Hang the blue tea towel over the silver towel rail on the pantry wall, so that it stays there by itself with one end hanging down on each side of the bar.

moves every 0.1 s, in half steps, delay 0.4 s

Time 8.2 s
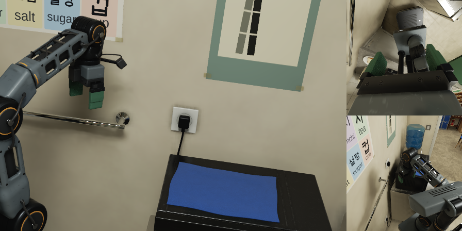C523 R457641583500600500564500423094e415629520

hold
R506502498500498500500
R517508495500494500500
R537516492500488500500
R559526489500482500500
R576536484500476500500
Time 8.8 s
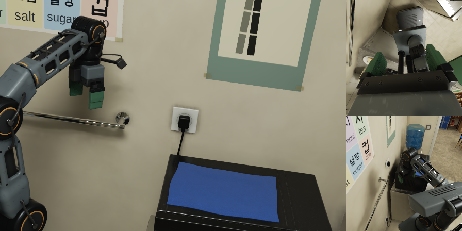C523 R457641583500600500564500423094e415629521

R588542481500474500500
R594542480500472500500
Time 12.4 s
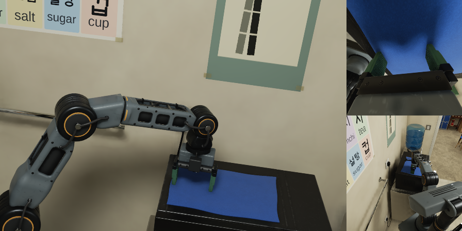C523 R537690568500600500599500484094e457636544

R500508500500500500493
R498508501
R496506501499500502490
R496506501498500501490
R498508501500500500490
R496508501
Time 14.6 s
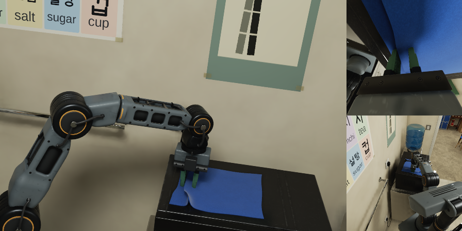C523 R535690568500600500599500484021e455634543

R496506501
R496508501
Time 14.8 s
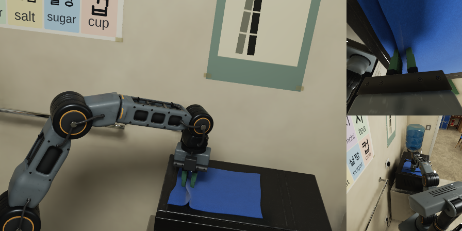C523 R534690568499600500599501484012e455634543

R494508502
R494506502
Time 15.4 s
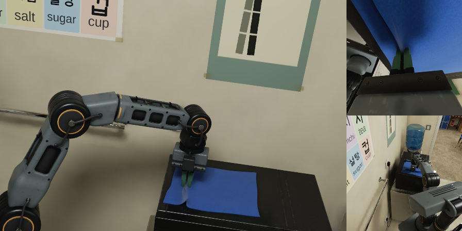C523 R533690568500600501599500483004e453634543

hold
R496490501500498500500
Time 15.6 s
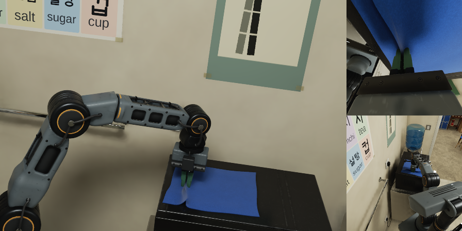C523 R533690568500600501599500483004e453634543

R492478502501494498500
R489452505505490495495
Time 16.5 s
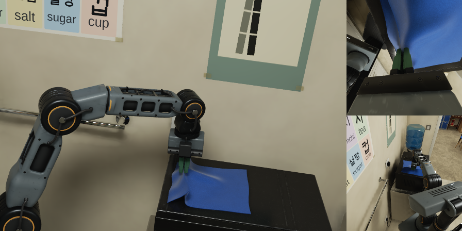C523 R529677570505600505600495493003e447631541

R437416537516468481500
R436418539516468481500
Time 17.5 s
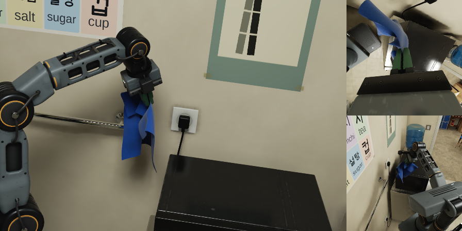C523 R497636588526589538584460537003e419628531

R409468548516468481500
R409474548516468481500
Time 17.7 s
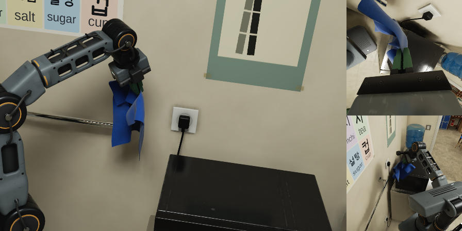C523 R489630593527585545576452544003e416628528

R405480549516468481500
R402484550516468481500
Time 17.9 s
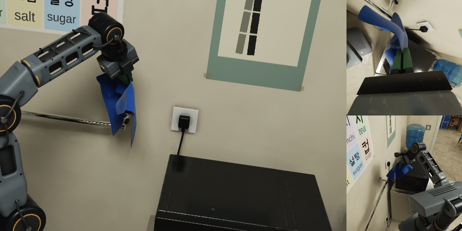C523 R481625597528580553568445549003e413629524

R402484550514470484500
R402484550514470484500
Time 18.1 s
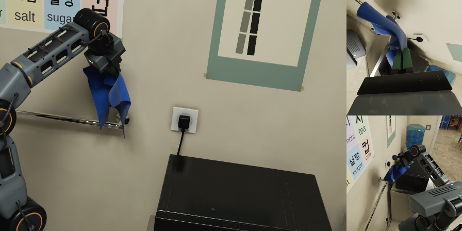C523 R471622602527576560558438553003e411630519

R404488554516468481500
R410490559516470481500
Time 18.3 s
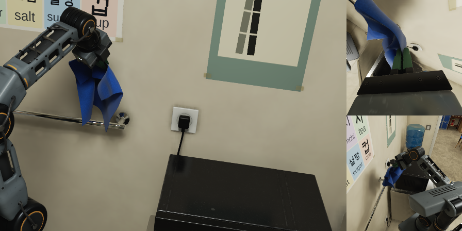C523 R461620607525570567547431555003e412631514

R426494567512474484500
R448500571510480489500
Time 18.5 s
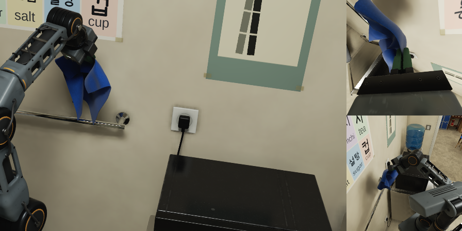C523 R451618612521565573537426556003e415632510

R468508576508484492500
R484510574506488492500
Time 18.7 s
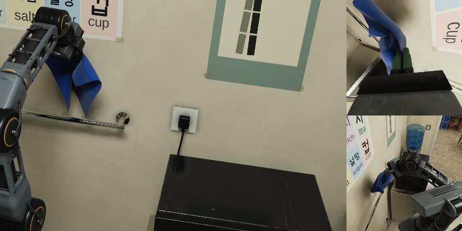C523 R441616617517560578526421555003e419632509

R493508562
R497506542503496497500
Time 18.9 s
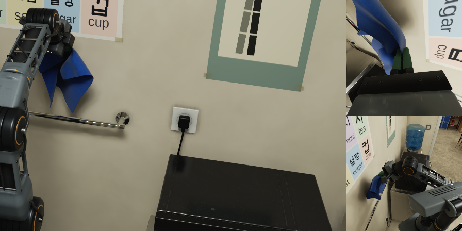C523 R433615624513555582516417553003e422631511

R497504519
hold
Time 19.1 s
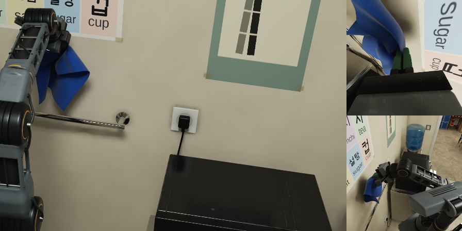C523 R429616631510553584510415552003e424630515

hold
hold
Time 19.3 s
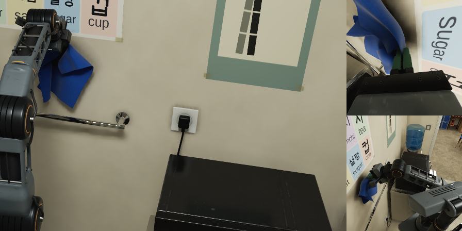C523 R429617638509551585507414551003e424629520

hold
hold
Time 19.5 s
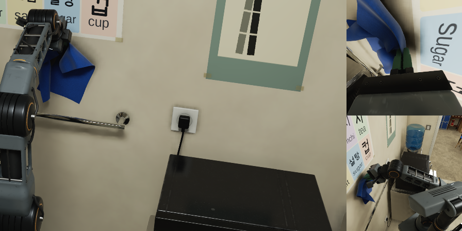C523 R428617641508550586506414550003e424628522

hold
hold
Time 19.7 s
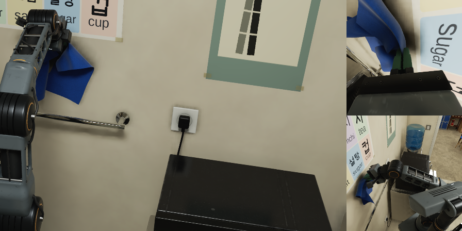C523 R428617641508550586506414550003e424628522

hold
hold
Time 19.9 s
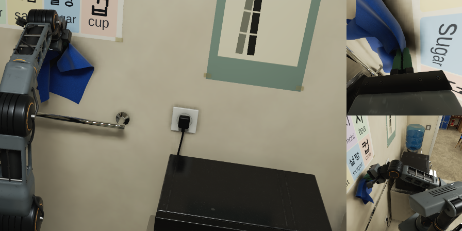C523 R428617641508550586506414550003e424628522

hold
hold
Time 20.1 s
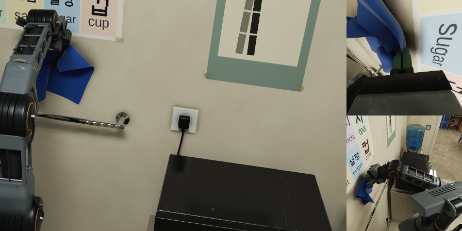C523 R428617641508550586506414550003e424628522

hold
hold
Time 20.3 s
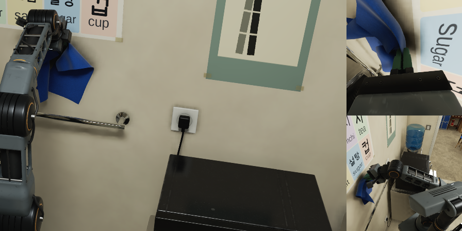C523 R428617641508550586506414550003e424628522

hold
hold
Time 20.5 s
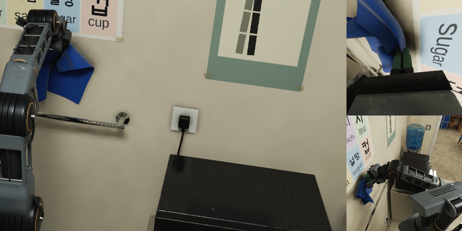C523 R428617641508550586506414550003e424628522

hold
R503510503
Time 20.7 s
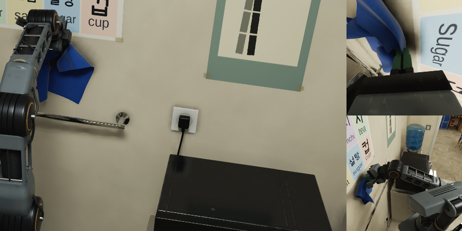C523 R428617641508550586506414550003e424628522

R504524507
R504544514
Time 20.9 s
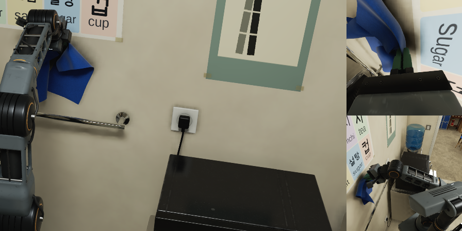C523 R428617641508550586506414550003e424628522

R504560514499500498500
R504568507
R503574505498500501500
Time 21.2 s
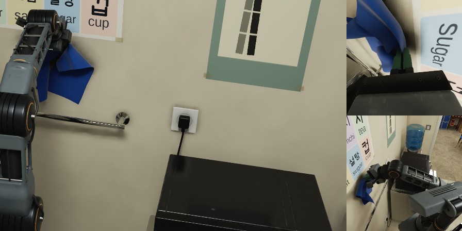C523 R428618641508550586506414550003e424628522

R499574498
R498572494496500499500
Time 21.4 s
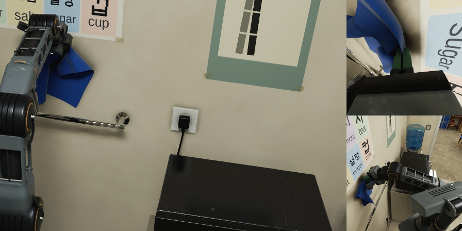C523 R429622642508550586506414550003e424628521

R499570488494500500500
R499568480492500500500
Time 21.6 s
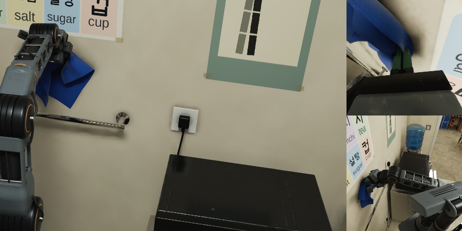C523 R429629643509551586505414550003e424629520

R497556464488500501500
R495544450486500502500
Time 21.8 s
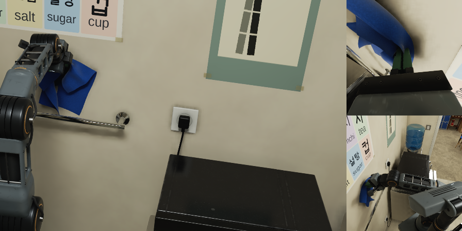C523 R429637643508551586506414551003e424629518

R493538440482500503500
R494536437480500503500
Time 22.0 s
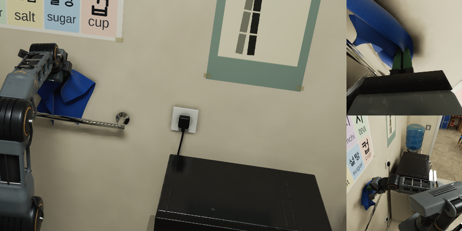C523 R429644642509553584505415553003e424629517

R494542446480500501500
R495550456480498501500
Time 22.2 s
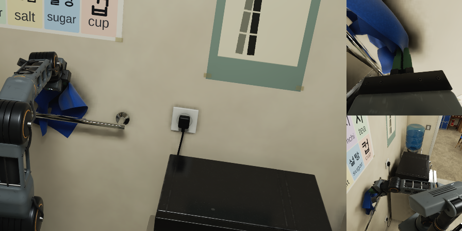C523 R429651639508556583506417556003e424630514

R497558472482500503500
R499562482482500503500
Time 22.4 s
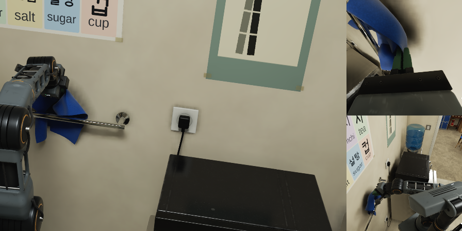C523 R428655633508560579506420560003e424631509

R499564488484500502500
R499564490484500502500
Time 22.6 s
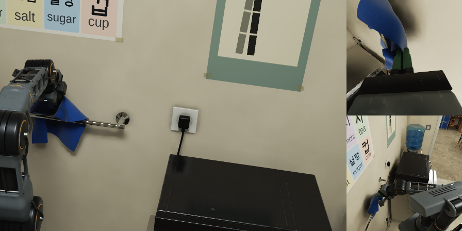C523 R427659627508566575507425566003e424633505

R500566492486500502500
R500564492486500502500
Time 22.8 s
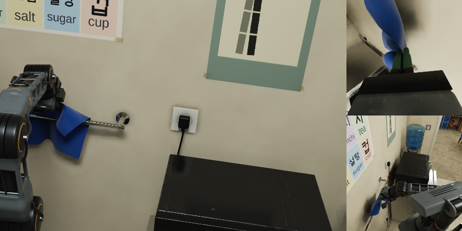C523 R427665623507571570507429570003e424633504

R498552494488500501500
R499536496492500500500
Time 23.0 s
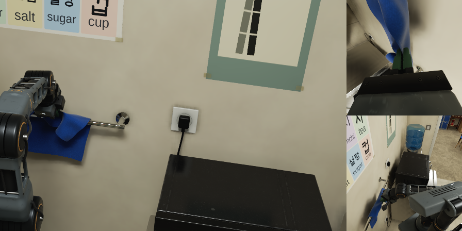C523 R427671622506575566507434574003e424633505

R499520498
R499504498498500501500
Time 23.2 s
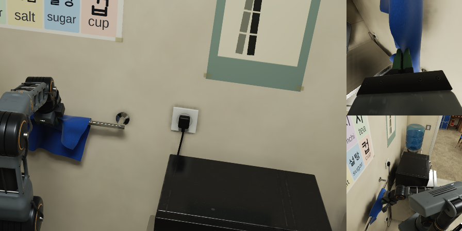C523 R427678621506578562508438578003e424632506

hold
hold
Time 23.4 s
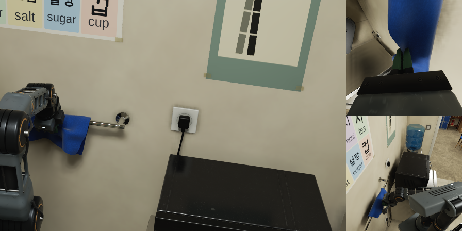C523 R427684620506581559508441580003e424632508

hold
hold
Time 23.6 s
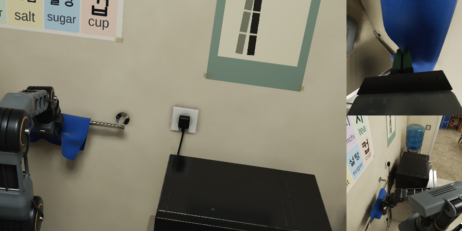C523 R427687620506582557508442581003e424632509

R500500500500500500523
hold
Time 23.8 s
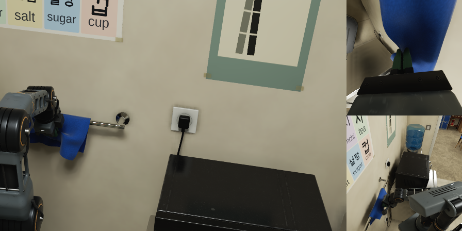C523 R427687620505582557508443582003e424631509

hold
hold
